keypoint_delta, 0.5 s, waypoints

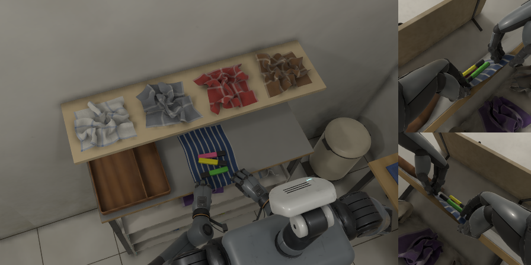R 190 1499 595, -46 70 54, -45 -71 54, 20, tips 17 29 123, 25 65 124, 6 65 124, -14 65 121. L 62 1489 564, 0 78 63, -1 63 -78, 0, tips 17 -38 124, 24 -51 125, 6 -50 124, -13 -48 121. Base. Camera 1501, 2 88 48, 100 -3 0

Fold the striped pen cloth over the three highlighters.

R496501508503504497497495504t500497500i501503500m500502501r500503500 L500501501t501491497i500506498m500502499r500500500 B500500500
